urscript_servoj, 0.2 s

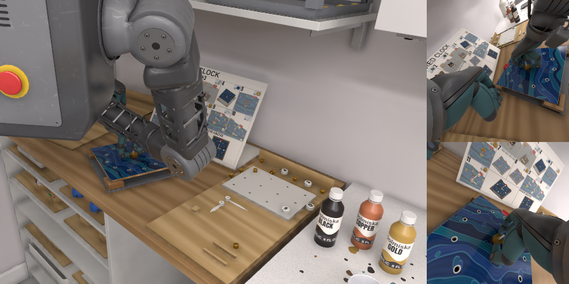R joints 20 12 -53 93 -13 -106 102, 463 -98 931, 0 0 -100, 56 -83 0, 14, tips 17 27 107, 18 66 108, 7 45 63, -11 43 55. L joints 72 14 -90 52 114 -58 -71, 602 0 1024, 0 0 -100, 9 100 0, 0, tips 21 -44 80, 17 -48 124, 7 -44 74, -10 -40 66. Torso joints 622. Base. Camera -573 -341 1522, 89 -1 -45, 2 -100 6
servoj([0.3495, 0.2101, -0.9208, 1.6246, -0.2280, -1.8423, 1.7730]) # right
rq_move(219) # right
set_thumb([0.017, 0.027, 0.107]) # right
set_index([0.018, 0.066, 0.108]) # right
set_middle([0.007, 0.045, 0.063]) # right
set_ring([-0.011, 0.043, 0.055]) # right
servoj([1.2483, 0.2411, -1.5724, 0.9059, 1.9944, -1.0132, -1.2312]) # left
rq_move(255) # left
set_thumb([0.021, -0.044, 0.080]) # left
set_index([0.017, -0.048, 0.124]) # left
set_middle([0.007, -0.044, 0.074]) # left
set_ring([-0.010, -0.040, 0.066]) # left
set_torso([0.622])
set_base([0.000, 0.000, 0.0000])

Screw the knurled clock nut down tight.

rq_move(212) # right
set_thumb([0.017, 0.025, 0.107]) # right
set_index([0.018, 0.067, 0.108]) # right
set_middle([0.007, 0.044, 0.066]) # right
set_ring([-0.011, 0.042, 0.058]) # right
set_index([0.017, -0.048, 0.125]) # left
set_ring([-0.010, -0.040, 0.067]) # left
set_base([0.000, 0.000, -0.0001])
